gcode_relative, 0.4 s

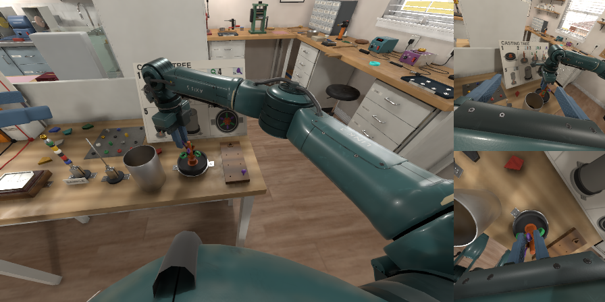R 538 38 107, -4 -7 -100, 81 -59 1, 18. L 452 277 313, 70 -65 -29, -68 -74 2, 110. Base. Camera 109 -17 461, 70 -15 -70, -21 -98 0

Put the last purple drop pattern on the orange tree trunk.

T1 G91 G1 X-0.6 Y0.1 Z13.7 A0.2 B-0.4 C0.2 S18.5
